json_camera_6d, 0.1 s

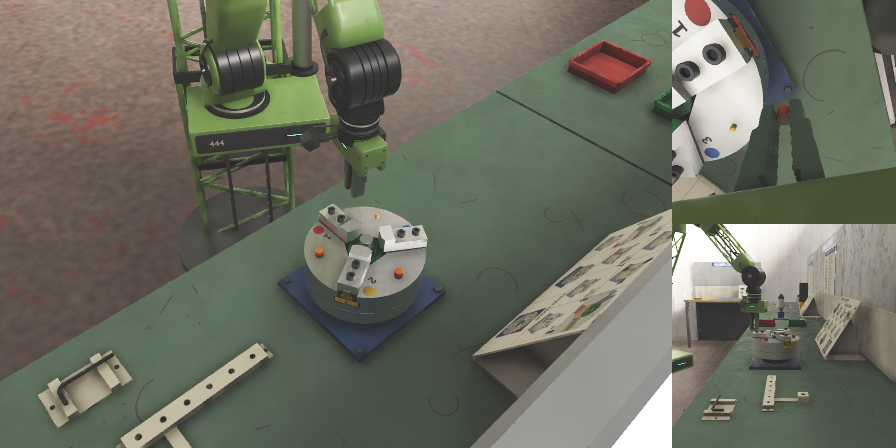R 32 -56 1048, -3 69 72, -46 -65 61, 13. Base. Camera 838, 2 -70 -72
{"arm": {"position": [0.032, -0.056, 1.048], "rotation": [-0.889, 0.311, -0.337, -0.458, -0.650, 0.606], "gripper": 0.013}, "base": [0.000, 0.000, 0.000]}

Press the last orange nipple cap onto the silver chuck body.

{"arm": {"position": [0.063, -0.031, 1.021], "rotation": [-0.889, 0.312, -0.336, -0.458, -0.647, 0.610], "gripper": 0.000}, "base": [0.000, 0.000, 0.000]}
